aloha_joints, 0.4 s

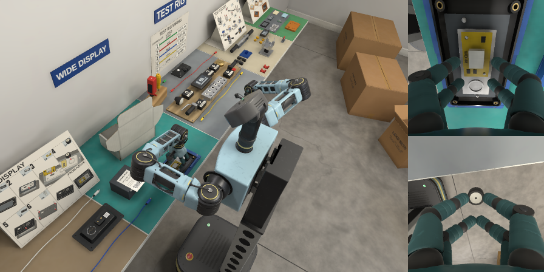R joints 54 122 -88 111 -83 57 -94, 221 -571 50, 0 -2 -100, -12 -99 2, 18, tips 19 -17 131, 19 17 131, -19 7 127, -19 -7 127. L joints 91 8 -107 99 -91 73 91, 366 -48 51, -1 0 -100, 100 1 -1, 42, tips 19 29 131, 19 -30 131, -19 -26 131, -19 26 131. Torso joints 676. Base. Camera -96 766 1299, 26 -62 -74, -86 -49 11
[1.589, 0.135, -1.868, 1.725, -1.586, 1.272, 1.593, 0.38, 0.019, 0.029, 0.131, 0.019, -0.030, 0.131, -0.019, -0.026, 0.131, -0.019, 0.026, 0.131, 0.946, 2.121, -1.532, 1.944, -1.454, 0.986, -1.648, 0.16, 0.019, -0.017, 0.131, 0.019, 0.017, 0.131, -0.019, 0.007, 0.127, -0.019, -0.007, 0.127, 0.676, 0.000, 0.000, 0.000]

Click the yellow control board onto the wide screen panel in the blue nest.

[1.674, 0.273, -1.811, 1.839, -1.517, 1.335, 1.551, 0.37, 0.019, 0.029, 0.131, 0.019, -0.029, 0.131, -0.019, -0.029, 0.131, -0.019, 0.029, 0.131, 0.932, 2.020, -1.420, 2.310, -1.670, 1.072, -1.450, 0.03, 0.019, -0.008, 0.128, 0.019, 0.002, 0.125, -0.019, 0.005, 0.126, -0.019, -0.005, 0.126, 0.675, 0.000, 0.000, 0.000]
